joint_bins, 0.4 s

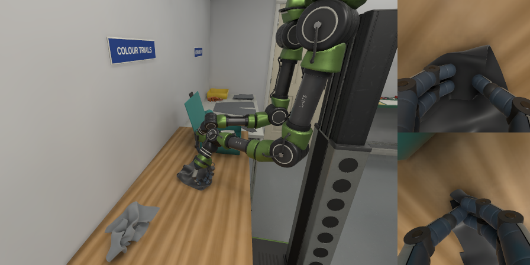R joints -9 -3 92 -28 -59 -133, 500 -201 898, 0 0 -100, -86 51 0, 0, tips 0 -4 146, 12 5 147, -12 6 147. L joints -36 0 85 -40 -77 -98, 444 46 879, 0 0 -100, 77 64 0, 20, tips 0 19 145, 12 -18 147, -12 -19 147. Torso joints 799. Base. Camera 290 879 1494, 19 -90 -38, -98 -20 0

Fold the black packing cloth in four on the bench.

128 128 128 128 128 128 1 128 128 128 128 128 128 128 128 128 135 121 135 129 132 122 41 128 128 128 128 128 128 128 128 127 128 128 128 128
